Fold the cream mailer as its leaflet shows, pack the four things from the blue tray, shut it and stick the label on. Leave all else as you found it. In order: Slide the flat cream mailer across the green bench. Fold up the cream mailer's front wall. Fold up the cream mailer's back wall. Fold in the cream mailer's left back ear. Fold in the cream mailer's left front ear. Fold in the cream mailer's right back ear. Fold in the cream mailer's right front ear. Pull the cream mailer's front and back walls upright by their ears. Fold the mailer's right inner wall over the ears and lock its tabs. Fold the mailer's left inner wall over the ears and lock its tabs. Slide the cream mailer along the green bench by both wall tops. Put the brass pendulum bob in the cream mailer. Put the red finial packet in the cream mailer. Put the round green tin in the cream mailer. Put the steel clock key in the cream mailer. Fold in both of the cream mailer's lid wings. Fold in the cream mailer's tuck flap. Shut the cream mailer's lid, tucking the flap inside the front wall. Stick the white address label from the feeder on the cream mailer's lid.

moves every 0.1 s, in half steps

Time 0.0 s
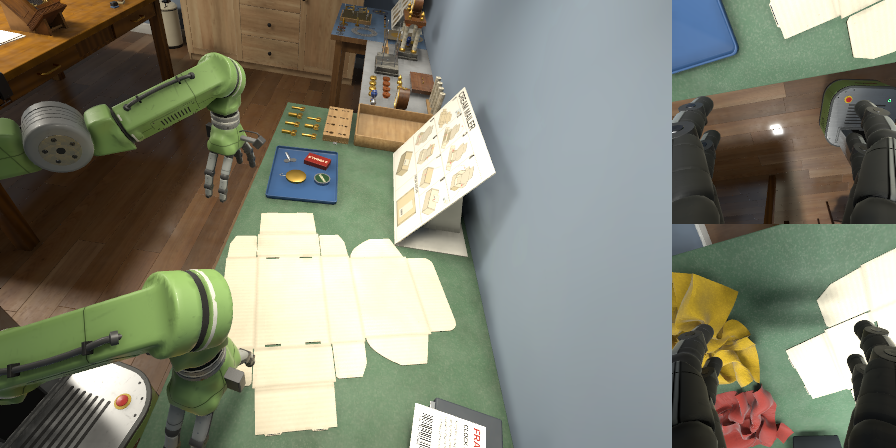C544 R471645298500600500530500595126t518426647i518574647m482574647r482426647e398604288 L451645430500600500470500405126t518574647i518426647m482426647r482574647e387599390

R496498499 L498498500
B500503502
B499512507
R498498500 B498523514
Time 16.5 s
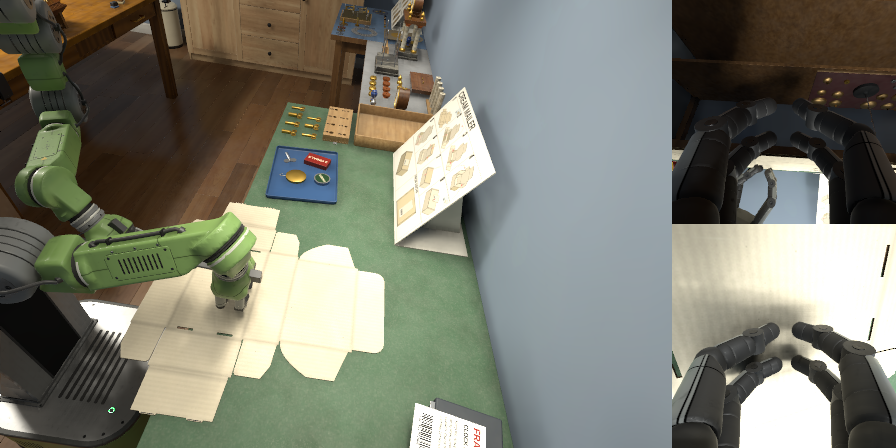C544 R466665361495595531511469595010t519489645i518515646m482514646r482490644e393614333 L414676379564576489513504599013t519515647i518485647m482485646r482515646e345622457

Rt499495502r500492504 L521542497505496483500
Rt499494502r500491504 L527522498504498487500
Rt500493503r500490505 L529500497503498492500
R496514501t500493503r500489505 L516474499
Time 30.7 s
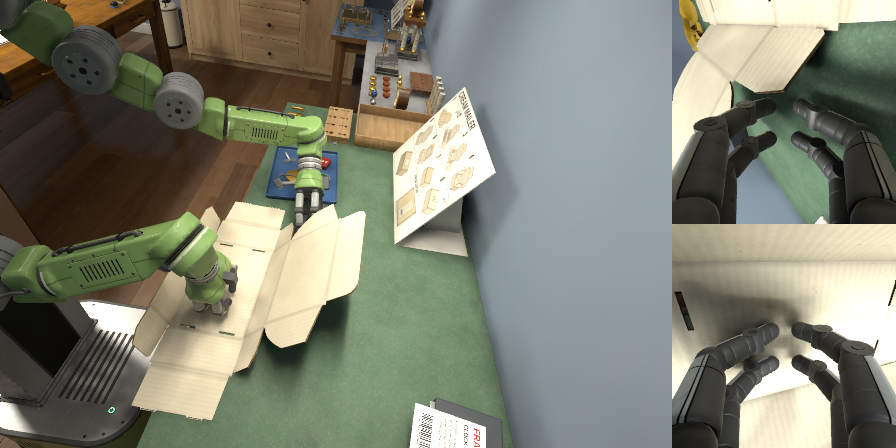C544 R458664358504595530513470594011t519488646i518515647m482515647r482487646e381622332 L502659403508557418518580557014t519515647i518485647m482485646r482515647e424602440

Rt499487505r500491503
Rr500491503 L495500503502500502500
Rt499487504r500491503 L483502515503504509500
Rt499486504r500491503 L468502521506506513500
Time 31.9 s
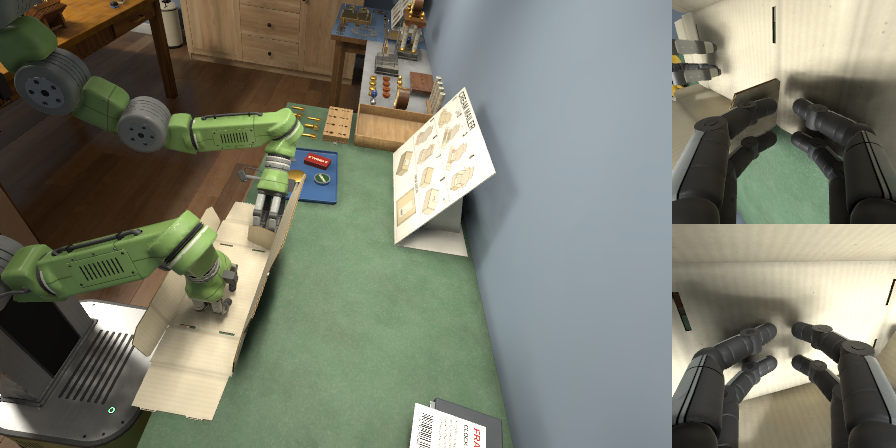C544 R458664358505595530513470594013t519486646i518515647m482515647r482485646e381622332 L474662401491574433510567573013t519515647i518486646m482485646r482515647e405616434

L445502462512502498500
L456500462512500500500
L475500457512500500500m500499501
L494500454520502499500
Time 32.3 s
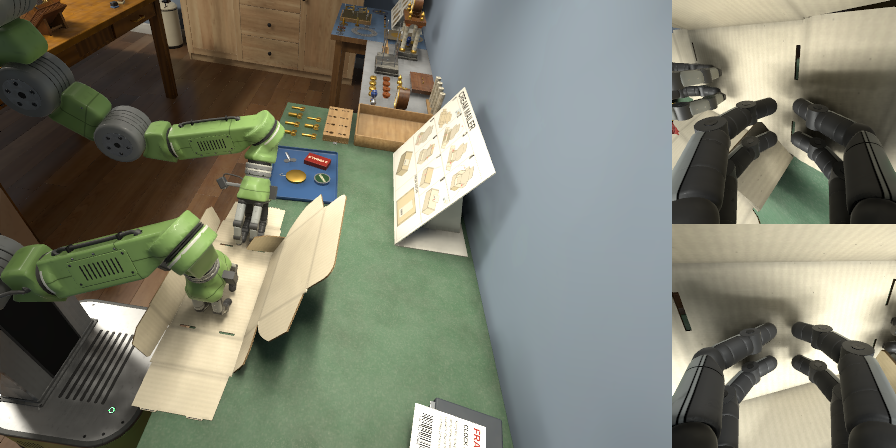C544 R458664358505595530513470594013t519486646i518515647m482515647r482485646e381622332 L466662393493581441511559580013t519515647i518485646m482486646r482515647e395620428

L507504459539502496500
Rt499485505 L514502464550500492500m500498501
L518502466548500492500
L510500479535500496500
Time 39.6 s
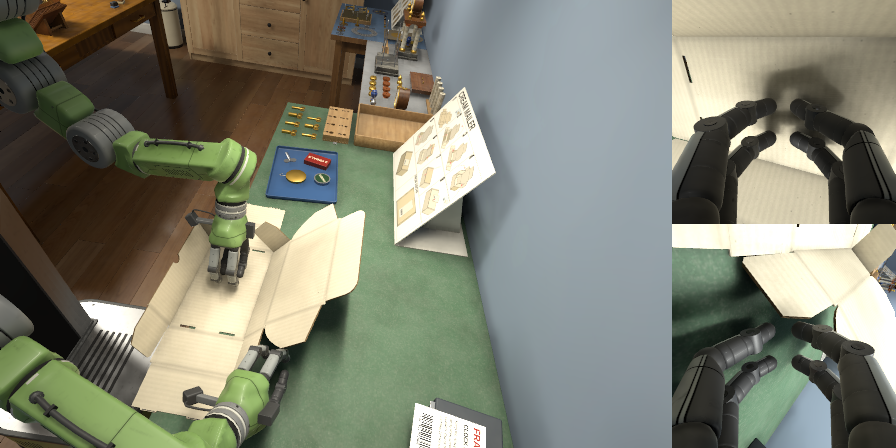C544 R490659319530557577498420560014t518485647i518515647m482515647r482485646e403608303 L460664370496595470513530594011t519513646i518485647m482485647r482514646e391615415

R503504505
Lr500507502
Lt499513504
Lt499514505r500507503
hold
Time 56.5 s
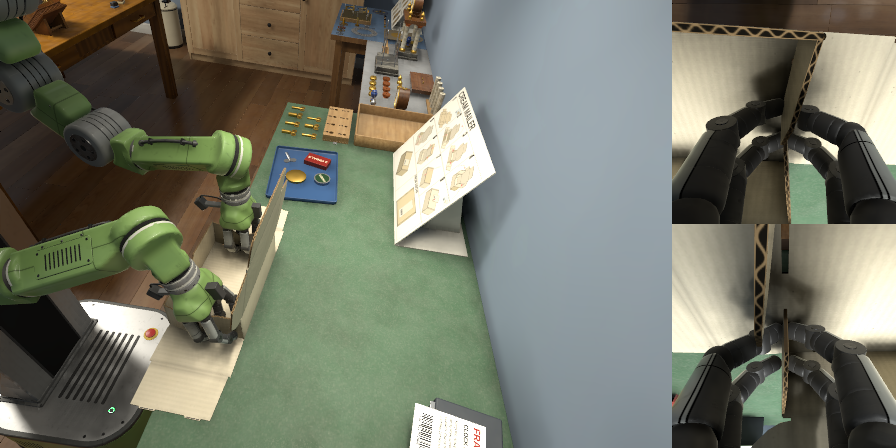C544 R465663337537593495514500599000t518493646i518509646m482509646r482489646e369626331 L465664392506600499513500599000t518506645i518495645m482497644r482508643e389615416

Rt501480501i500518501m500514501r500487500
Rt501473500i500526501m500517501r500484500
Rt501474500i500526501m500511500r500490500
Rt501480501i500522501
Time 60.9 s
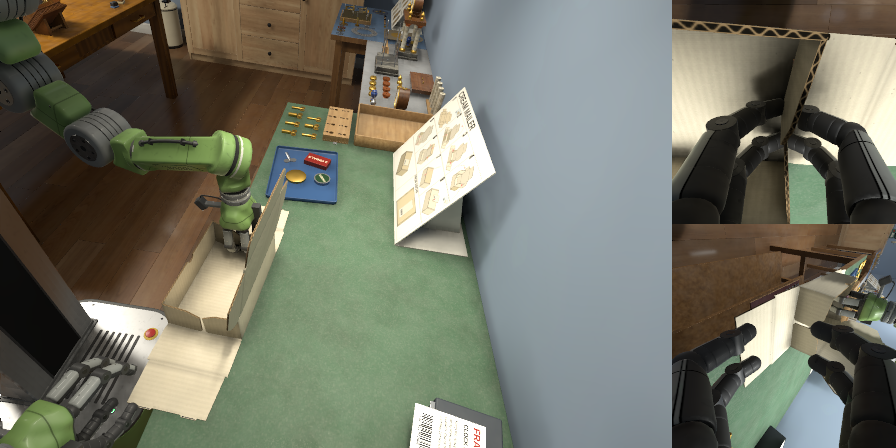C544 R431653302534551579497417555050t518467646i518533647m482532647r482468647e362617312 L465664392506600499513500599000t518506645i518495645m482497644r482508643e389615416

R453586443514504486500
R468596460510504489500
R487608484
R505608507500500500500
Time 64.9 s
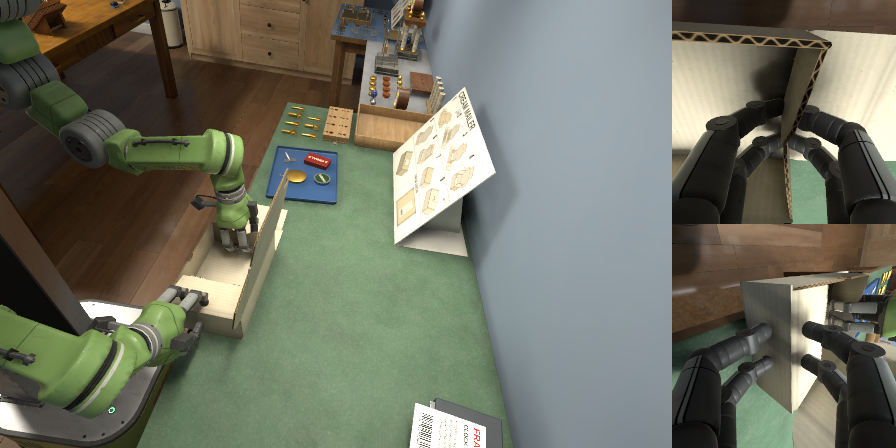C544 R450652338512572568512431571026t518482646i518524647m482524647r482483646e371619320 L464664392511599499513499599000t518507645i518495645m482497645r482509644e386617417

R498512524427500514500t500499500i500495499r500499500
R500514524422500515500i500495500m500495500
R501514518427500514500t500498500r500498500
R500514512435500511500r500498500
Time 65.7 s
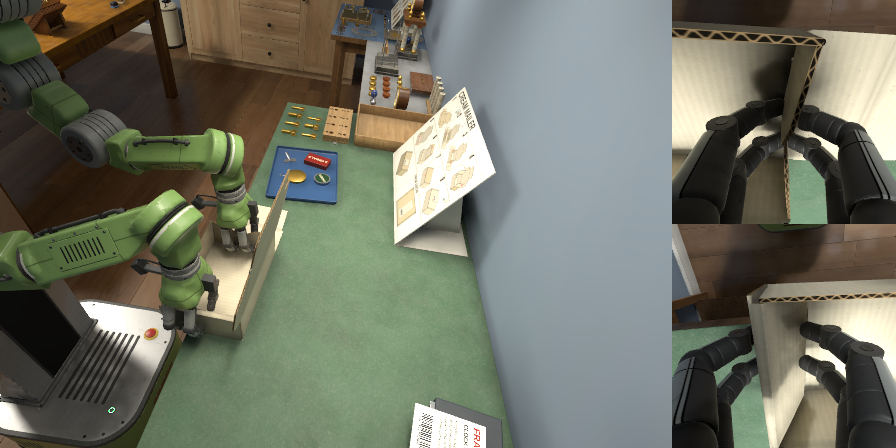C544 R451660342500600500517500599033t518474647i518523647m482523646r482474647e376616332 L464664392511599499513500599000t518506645i518495645m482497645r482508644e386617417

R498528500t499500500i500502500r500501500
R496520497t500501500i500498500m500499500
R499510496494500501500t500512496i500482494m500483495r500516495
R499508496481500503500t500524491i500465485m500466486r500533486
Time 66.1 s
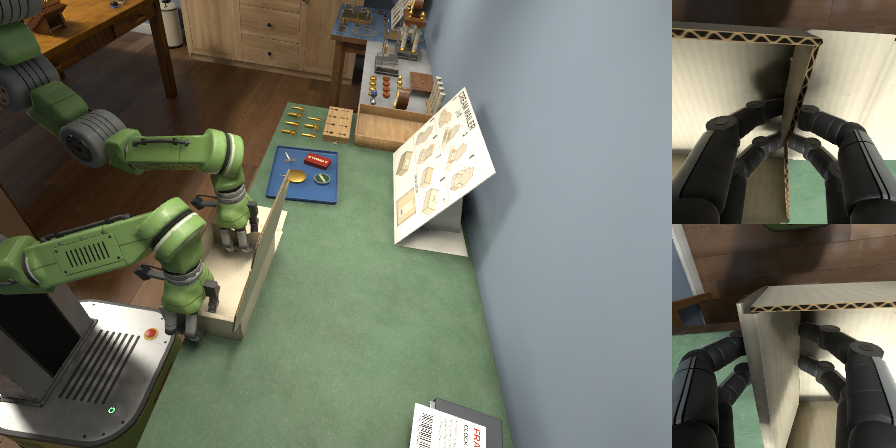C544 R450665341499600496517504598020t518480645i518516644m482517644r482481645e376619333 L464664392511599499513500599000t518506645i518495645m482497645r482509644e385617417

R498504498t500532483i500455472m500456473r500544473
R498498500507500497500t500526485i500468479m500468479r500538475
R498494498523500496500t500523487i500474483m500474484r500535477
R499492496529500495500
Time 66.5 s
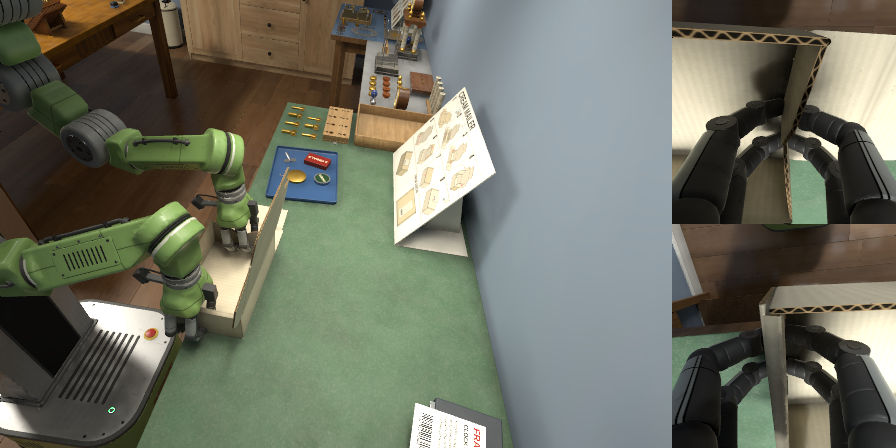C544 R450665341500600502517498598003t518487642i518506641m482507641r482488642e376619332 L464664392511599499513500599000t518507645i518495645m482497645r482509644e386617417

R499492494527500494500r500534478
R497494495525500494500i500472482m500472482
R498494498519500495500
R498498500511500498500i500471480m500471480
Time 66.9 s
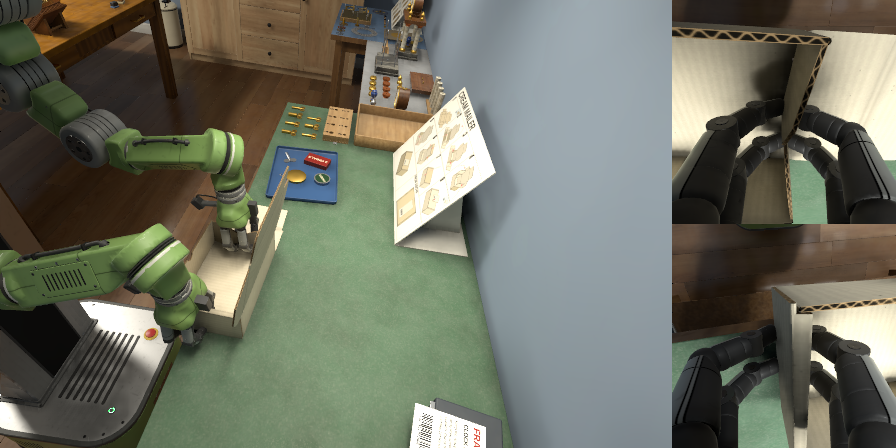C544 R450664340504598518517482597003t518488642i518508642m482508642r482489642e373620329 L464663392511599499513500599000t518507645i518495645m482497645r482509644e385617417

hold
hold
hold
R499502504491500503500t500511495i500484491m500483491r500518491
R499504506481500503500t500501500i500499500m500499500r500501500
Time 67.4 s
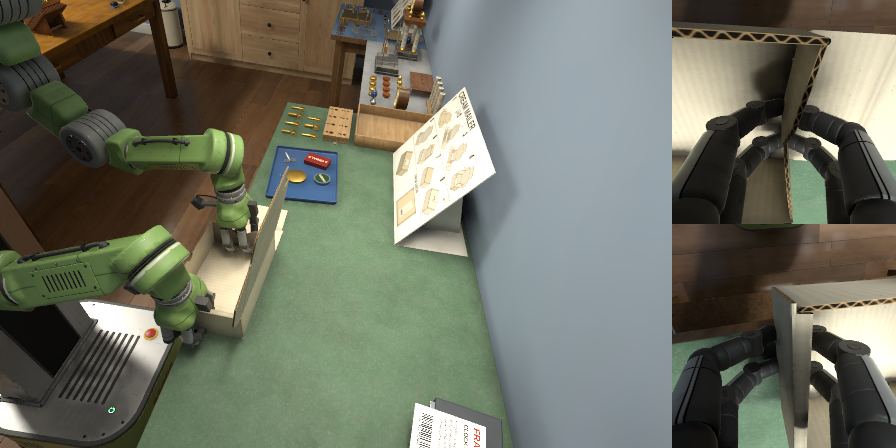C544 R450664340503599516518484597003t518488642i518508642m482508642r482489642e373620329 L464664392511599499513500599000t518507645i518495645m482497645r482509644e385617417

R500504510475500504500t500499500i500501500m500501500r500499500
R500500512473500504500t500499499i500502500m500502500
R500496510475500504500r500501499
R499492508479500505500t500499502i500500502m500500502r500502501
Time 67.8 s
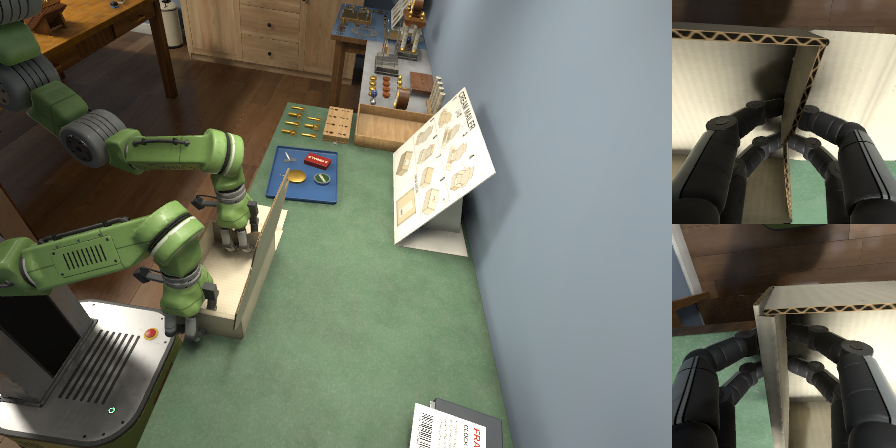C544 R450665341500600497518503598011t518483643i518510643m482510643r482484643e376619333 L464664392511599499513500599000t518507645i518495645m482497645r482509644e386617417

R498490502494500501500t500513496i500481492m500481492r500521492
R498492498511500498500t500527487i500466478m500466479r500538478
R499494496519500497500t500529483i500465474m500465474r500541471
R497496493519500497500i500467475m500467476r500540473
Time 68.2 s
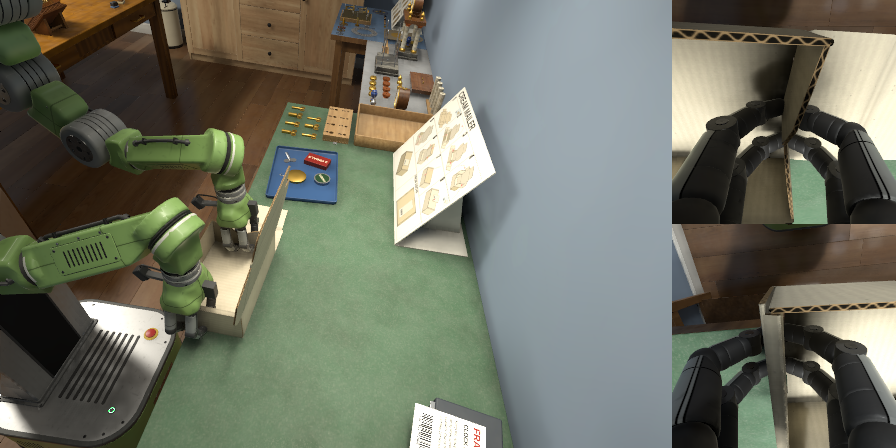C544 R450663341500600501518499598003t518487643i518505642m482506642r482487643e376618332 L464664392511599499513500599000t518507645i518495645m482497645r482509644e386617417

R497496493517500497500m500467475r500539473
R497494495517500497500t501526485m500466475r500538474
R497496495515500496500i500466474
R499496496511500498500
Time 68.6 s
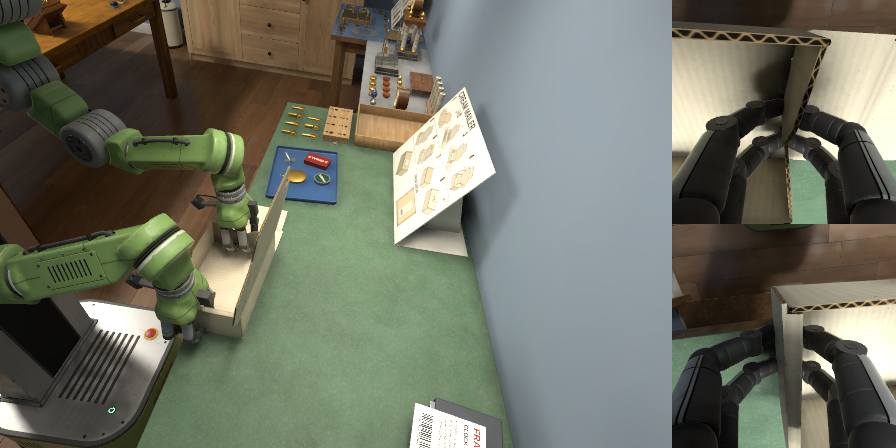C544 R450663340502599512518487598003t519488643i518506643m482507643r482488643e374619330 L464664392511599499513500599000t518506645i518495645m482497645r482509644e386617417

hold
Rt500525486i500464473m500465473
R498498500502500498500
Lt500470480i500542466
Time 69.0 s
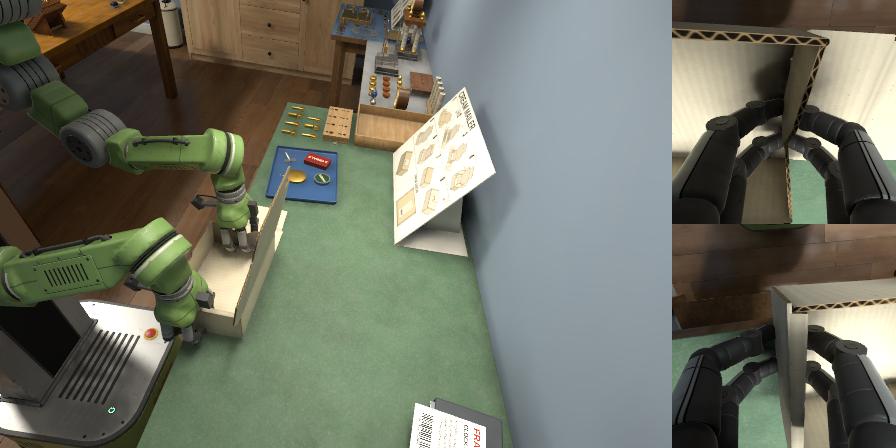C544 R450663340503599514517485597003t518488643i518506643m482507643r482488643e373619329 L464664392511599499513500599000t518506645i518495645m482497645r482509644e386617417

hold
hold
R498498500502498500500 L496502501500498498500
L494502501
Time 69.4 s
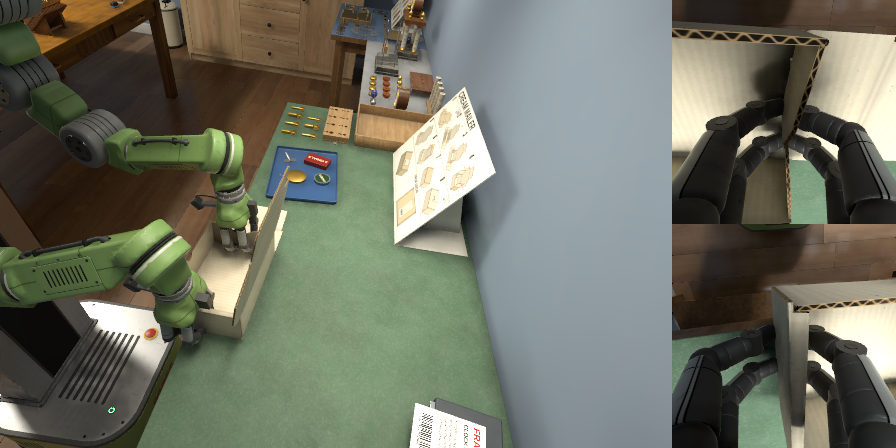C544 R450663340502599515516485597003t518488643i518507643m482507643r482488643e373619329 L464663392512599499512500599000t518506645i518495645m482497645r482509644e385617417

R498498500500496500500t500524486i500464471m500464472r500537475 L490502500500496498500
R498498500500494500500 L486502502500494500500
L488502502500494500500
R498498500502496500500 L491502503
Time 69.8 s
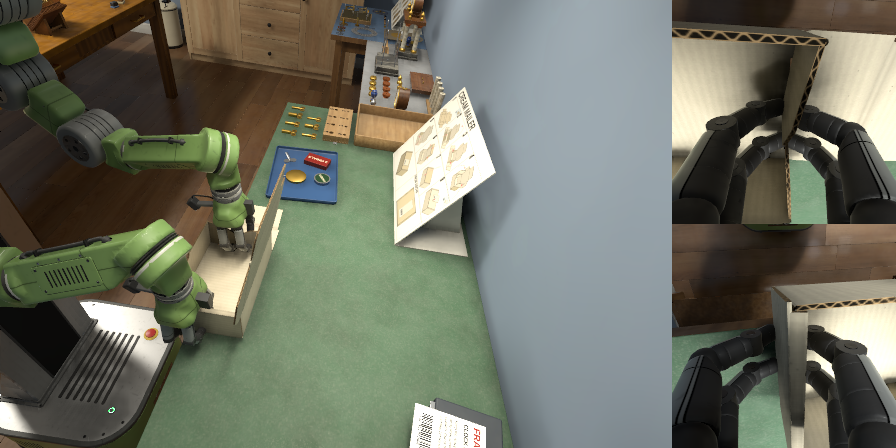C544 R450663339502599515514485598003t518488643i518506643m482507643r482488643e374619329 L462663392512599499509500600000t518506645i518495645m482497645r482509644e384617418

R502502498500496500500 L494502501
R504506499494496499500
R502510502479496503500
R499512504465498504500
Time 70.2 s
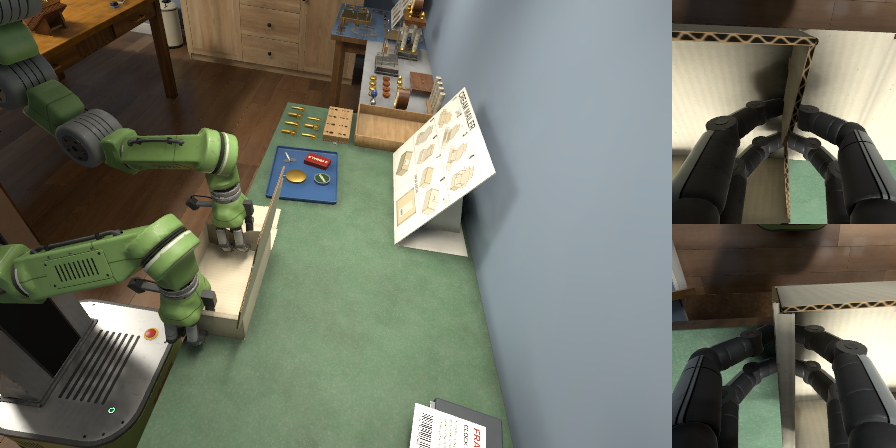C544 R451665339500600504511496599002t518488643i518506643m482506642r482488643e375619330 L462664392511599499509500600000t518506645i518495645m482497645r482509644e383617418

R499514506463500502500
R497514506469500503500i500465474m500466475
R497516504479500503500
R496514499t500526485i500467477m500468477r500539474
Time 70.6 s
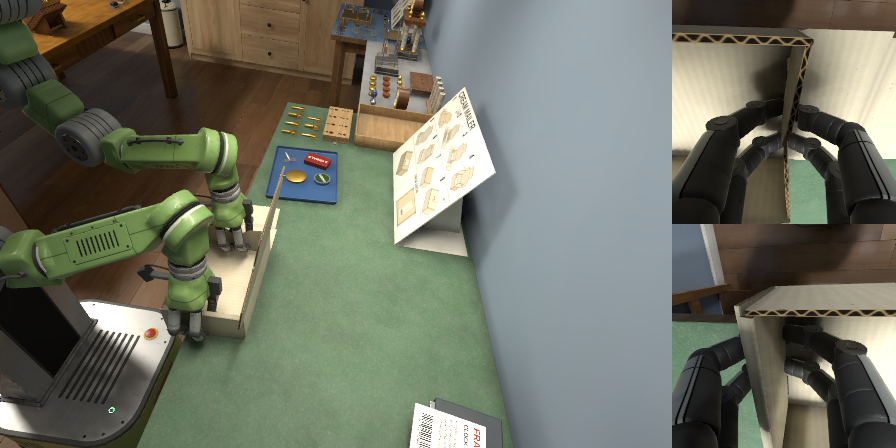C544 R451665339499599484511516598002t518486644i518504641m482505641r482487644e378619335 L461664392512599499509500600000t518506645i518494645m482497645r482509644e383617418

R496502497514500500500
R495492495531500499500t500521489i500475484m500475484r500532481 Lt500477486i500535476m500534474r500465476
R497490495527500498500t500507497i500490495m500490495r500512495 Lt500492496i500513494m500513493r500487494
Rt500499500i500499499m500500499r500499500e497508493 Lt500501500i500500501m500500501r500500501
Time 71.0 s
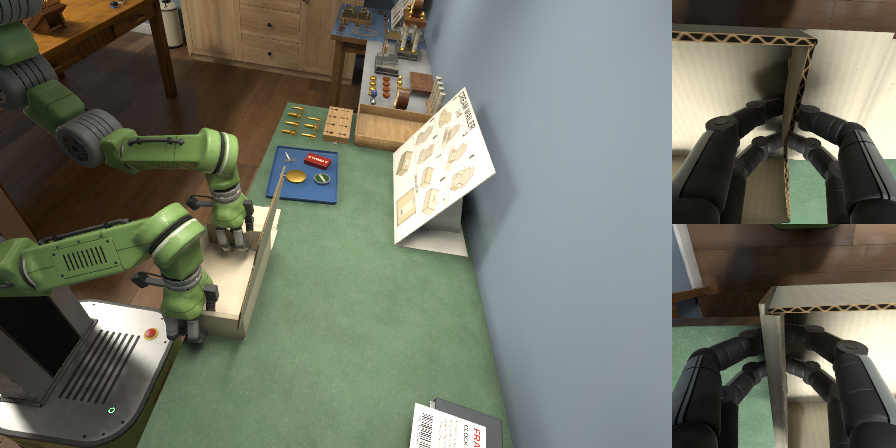C544 R451664339500600500511500599004t518486644i518506642m482507642r482487644e376618332 L462664392511599499509500600000t518508645i518494646m482496645r482509644e383617418

Rt500498500i500500499m500500499 Lt500501500i500499500m500499500r500501500
Rt500498500i500500499m500500499r500498500 Lt500501500i500498500r500501500
Rt500498500i500500499m500500499r500498500 Lt500501499i500498499m500499499r500501499
R498498500t500493501i500507501m500507501r500494501 Lt500505500i500493500m500493500r500505500
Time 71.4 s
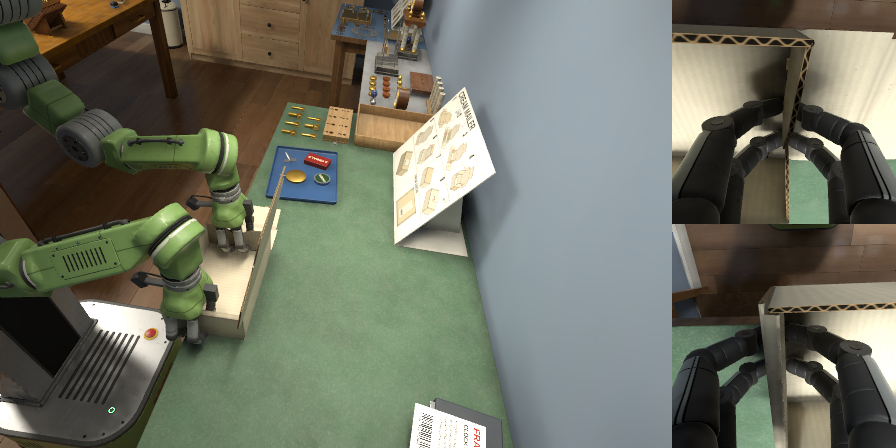C544 R451664339500600500511500599010t518482644i518509642m482509642r482483644e376619332 L462664392512599499509500600002t518510645i518491646m482494645r482512645e383617418

Rt500490502i500517503m500517503r500490501 Lt501514501i500485500m500482500r500514501
Rt500488502i500520504m500520504r500489502 Lt501514502i500485501m500482501r500516502
Rt500494501i500519503m500518503 Lm500488501r500510501
Rt500499501i500510502m500513503r500498501 Lr500503501
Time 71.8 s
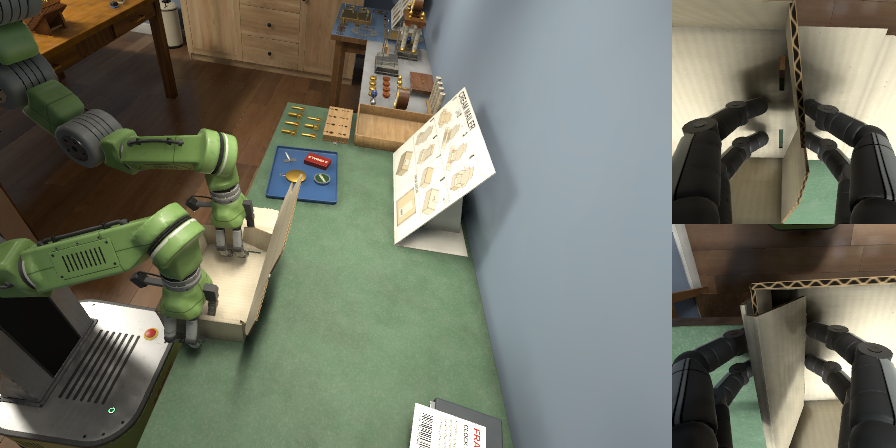C544 R451664339500600500511500599043t518471646i518530646m482531646r482472647e376619332 L462664392512599499509500600032t518524647i518476646m482476646r482526646e383617418

Rt500502500i500500501 Lr500499500
Rt500502500i500496500m500498500
Ri500494500m500493499 Lr500499500
Rm500493499
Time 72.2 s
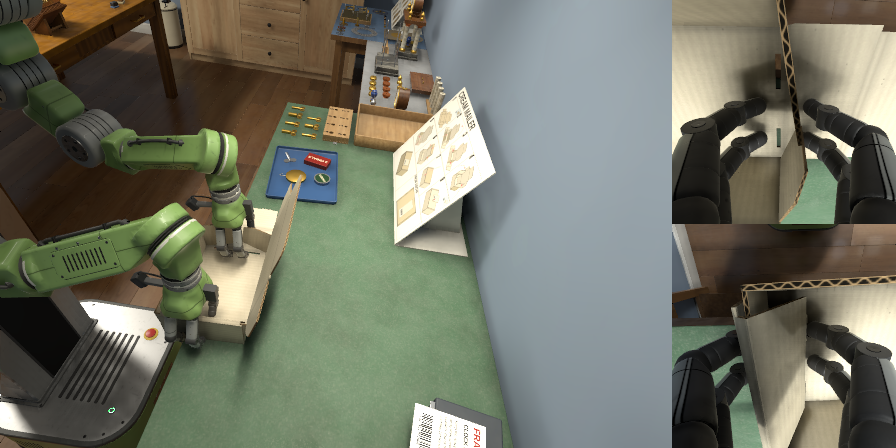C544 R451664339500600500511500599040t518473646i518529647m482530647r482473647e376619332 L462664392512599499509500600033t518525647i518476646m482476646r482525646e383617418

Ri500496500
Rt500502500i500494499m500496499r500505499
Rt500506499i500490497m500492498r500510498
R498494500t500508498i500490497m500491498r500511497 L498494502
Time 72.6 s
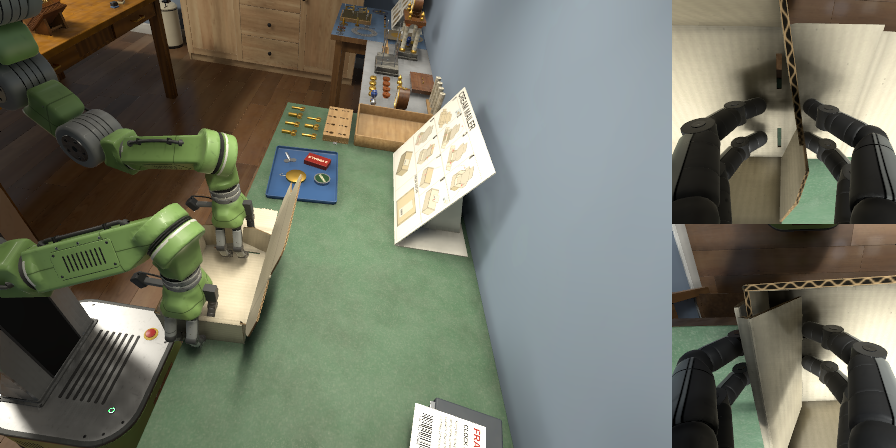C544 R451664339500600500511500599030t518476646i518523646m482524646r482478646e376619332 L462664392512599499509500600033t518525647i518476646m482476646r482525646e383617418

R498464500t500504499i500496499m500496499r500506499 L497470508
R498432502t500502500i500498500m500498500 L495442515
R499416504t500499500i500501500m500501500r500499500 L492422513
R502418512504500499500t500497501i500502501m500500501r500497501e512438502 L488418510498500500500t500502500i500498500m500498500r500502500e506482499
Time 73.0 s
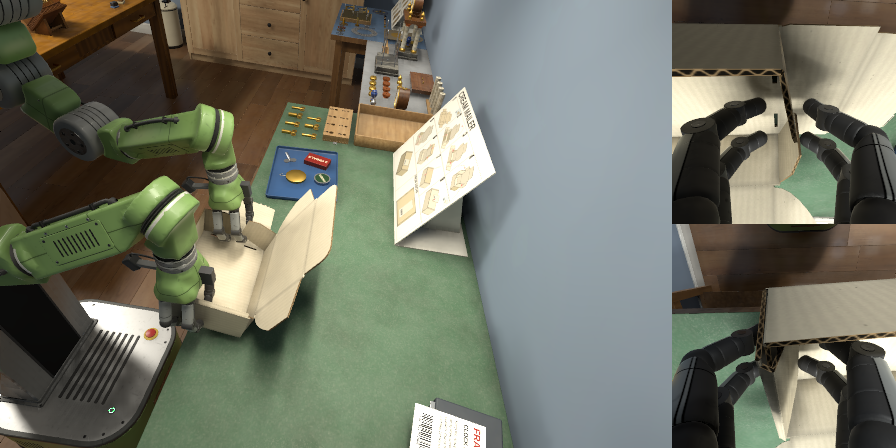C544 R451650340500600500511500599029t518478645i518522646m482522645r482479646e377613332 L461651394512599498509500600033t519525647i518475646m482475646r482525646e383613418

R508444536512500498500t500503500i500493499m500495500r500506499 L485430530480500501500
R517476558521500497500t500516495i500476491m500478492r500523491 L482450556459502503500t500502500i500497500m500497500r500503500
R521504568525500498500t500528487i500461479m500464480r500539479 L478478580440506504500t500503500i500497500m500497500r500503500e469488554
R523522567525500498500t500531483i500458472m500461474r500540474 L476496593428508504500
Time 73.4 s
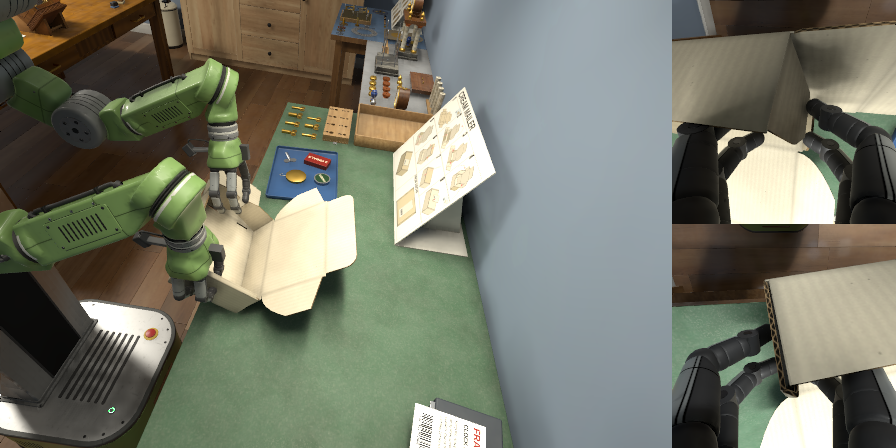C544 R455646352501599515511485598010t518486643i518512643m482513643r482490642e380607333 L457642406510593465511534593040t519528647i518472647m482472646r482528646e379611426

R518548548516500499500t500526485i500463475r500534477 L473508599424506503500t500504500i500496500m500496500r500504500
R512568526i500466477m500462475r500531480 L471516599425504500500t500502500m500497500r500503500
R504582511504502501500i500465475m500463477r500532479 L470528596434502497500t500503500i500495500m500496500r500504500
R504586503r500531481 L470544594446500497500i500496500
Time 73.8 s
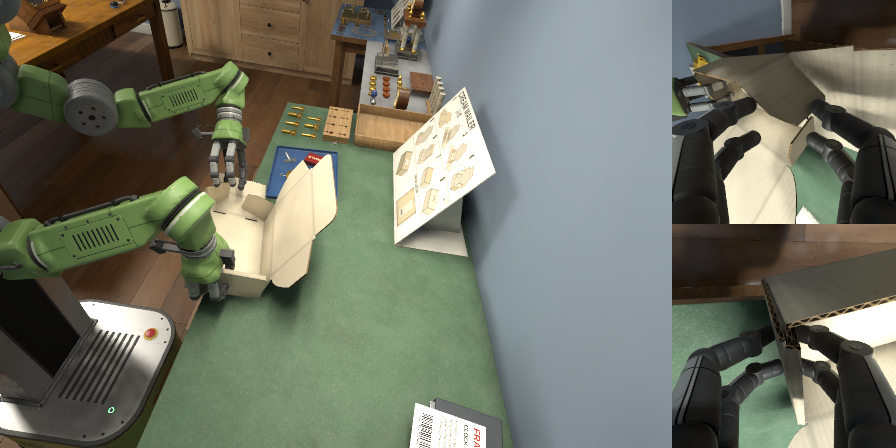C544 R457657358505598520509479597007t517487643i518510643m482515642r482493639e381612334 L450646427509563423514576564049t519532647i518466647m482468646r482532646e377610436

R504576499t501524486 L469560586460498495500
R502564498i500468477m500463479 L471572576475494494500i500501500
R498540498 L471582564483494495500
R493536495499502508500 L476590549487494496500
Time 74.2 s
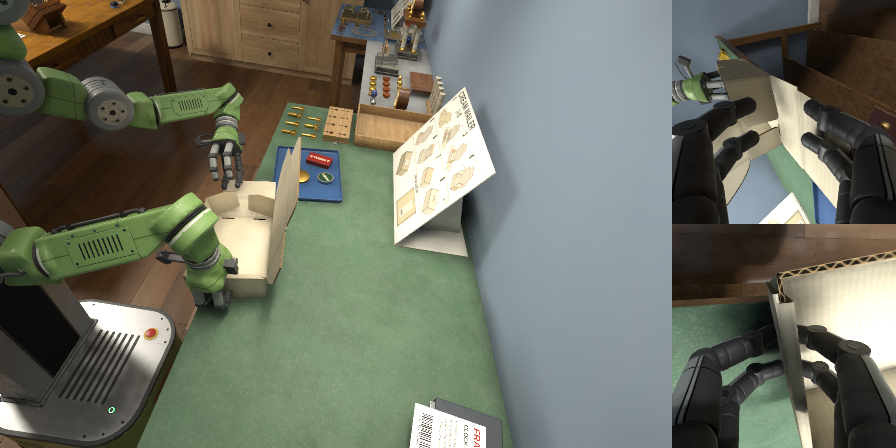C544 R458662359506598521509479597003t518489642i518508642m482513640r482494638e380615334 L444659443516545412517586547042t518525646i518466647m482467646r482522645e380613446

L484614522t500509501r500508501
Re504506499 L498626498497500506500t500512502r500518503e512554512
L509622473t500505500r500536507
L507622446t500499500r500561516
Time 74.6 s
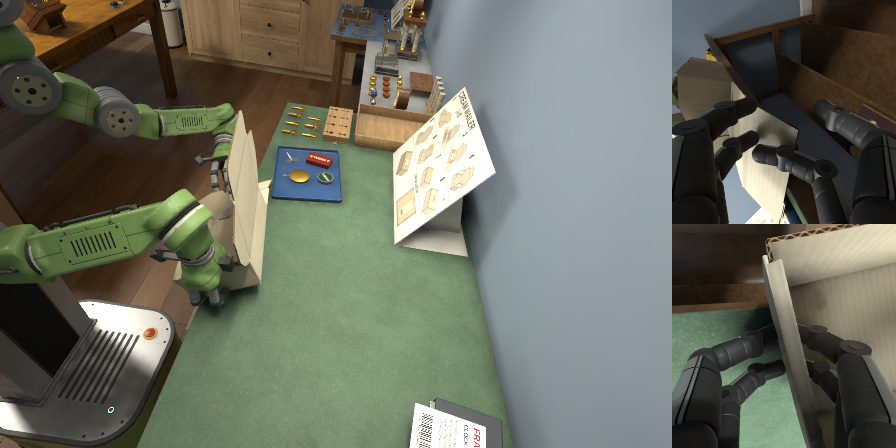C544 R456661359506598521508479597003t518489641i518508642m482514641r482495638e381615334 L443674447520544413520586548052t518535647i518467647m482467646r482480624e382621451

L515594423t500498500r500573522
R520512501501500504500m500464483 L518502501500500502500t500496500i500503500m500510500r500586523 B500500500
R524516500501502506500 Lt500497500m500516500
R520514501m500466482r500531479 Lm500512500r500562508
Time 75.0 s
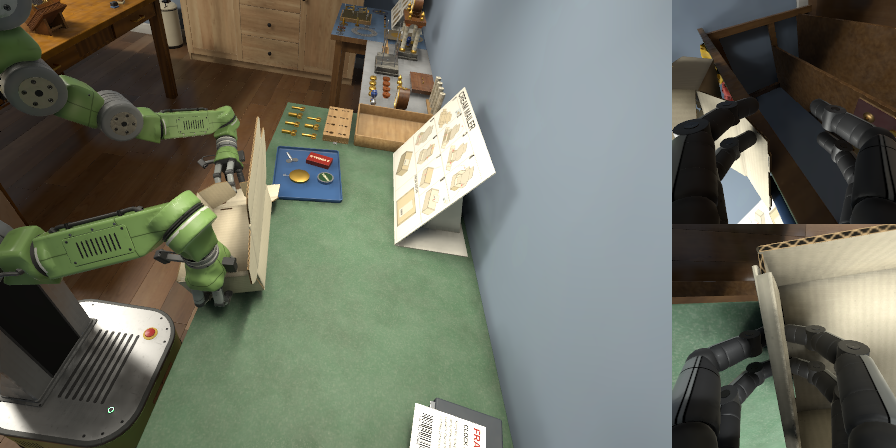C544 R459662359506598521507479598002t518488641i518506640m482511643r482492643e380615334 L446677448523544413521585548046t518531647i518469647m482464646r482552647e381623451

Rt500522488m500467477r500535473 Lm500510500r500496500
Rt500523488i500471481m500466477r500533476 Lm500513500r500476501
Lm500513499r500475500
Lm500511499
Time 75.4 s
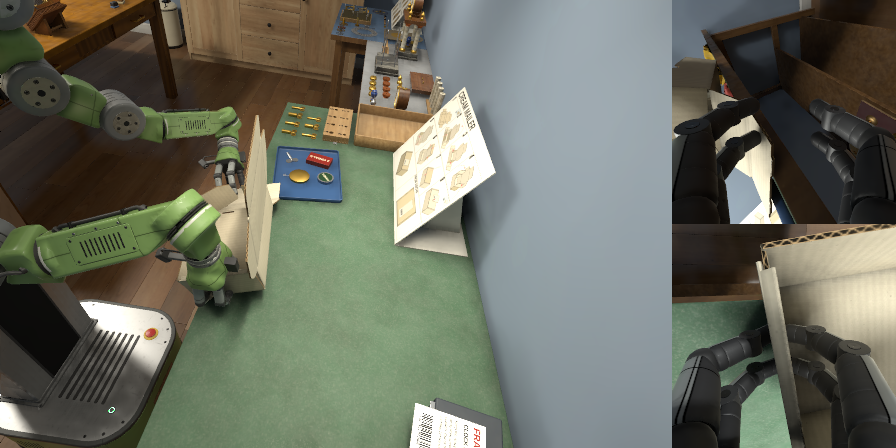C544 R458661359505598520507480598003t518487642i518506641m482511642r482492642e381614334 L445677447522543413520586548045t518531647i518469647m482470647r482534647e381622451

L501506494503502505500
hold
L496502499t500502500i500498500m500504499r500501500
L490496511
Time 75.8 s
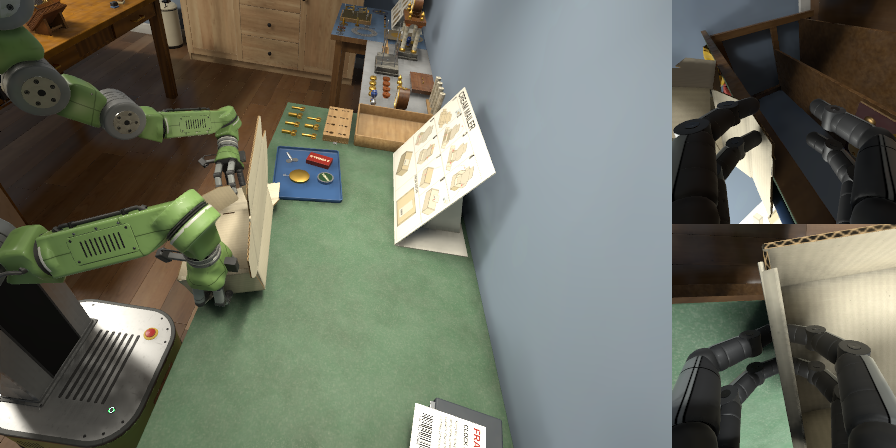C544 R458661359505598520507479598003t518488642i518506641m482511642r482492642e381614334 L445676448521544413520586548047t518532647i518469647m482471646r482532647e381622451

L483488528i500498500m500503499
Ri500470479 L476478545m500501500r500501500
L473470554m500498500
Re494506499 L471470554m500495501e506460537
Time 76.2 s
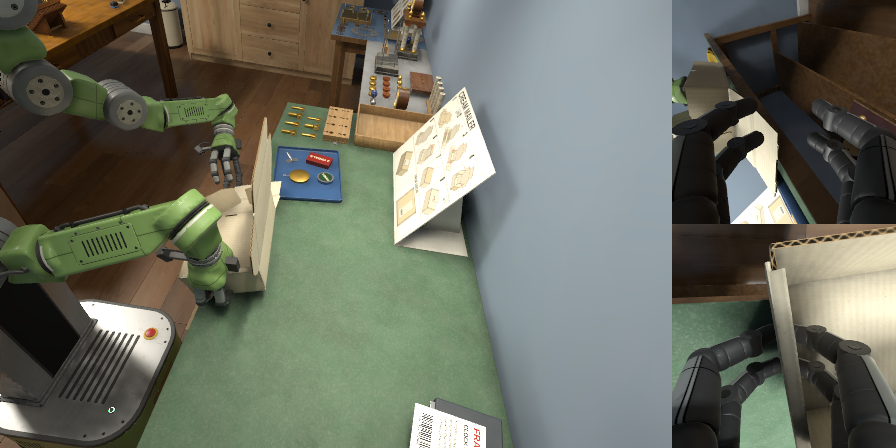C544 R459662359504598520508480598003t518488642i518507641m482511643r482492642e381614334 L440671459521545413519585548049t518533647i518468647m482471646r482533647e381618456

Re494508499 L479478541e507464532
L489490518
Lm500498500
hold
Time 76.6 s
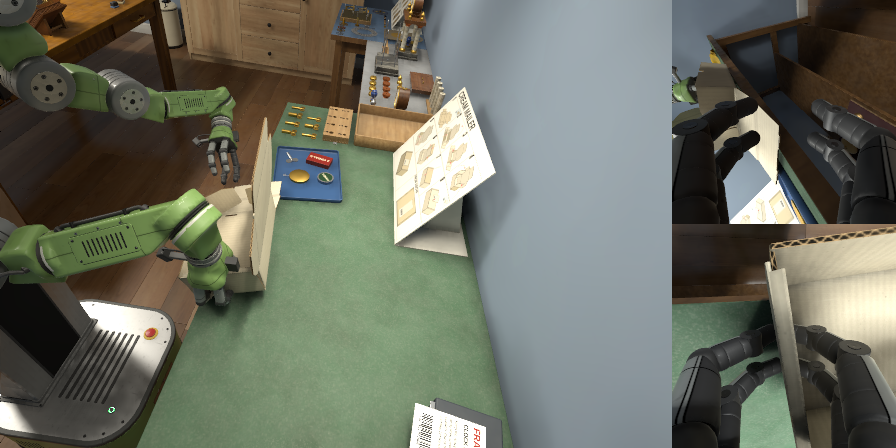C544 R459662359505598520508480598003t518488642i518507641m482511643r482492642e381614334 L438669463521545413519585548049t518533647i518468647m482467647r482533647e382613460

hold
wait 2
L499500496
hold
hold
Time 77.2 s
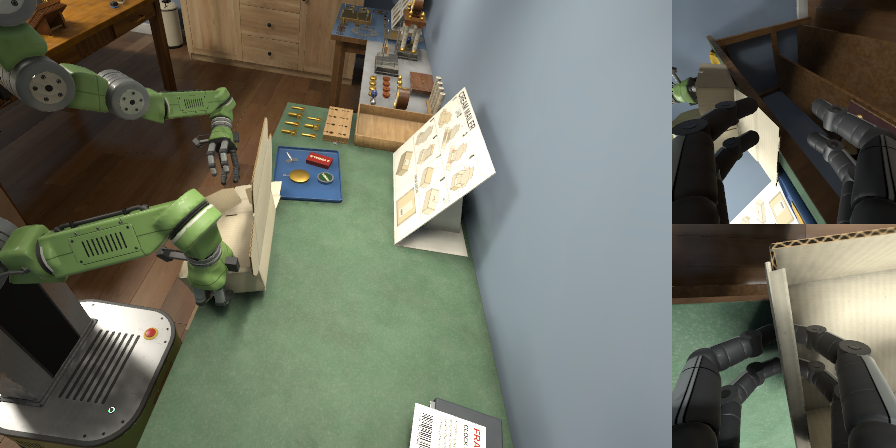C544 R458662359505598520508479598003t518488642i518507641m482511643r482492642e381614334 L438670462520545413519585548049t518533647i518468647m482467647r482533647e382613459

Rt500522488i500469478m500467478r500532477
R498506498
R496506497
R489504494500502498500
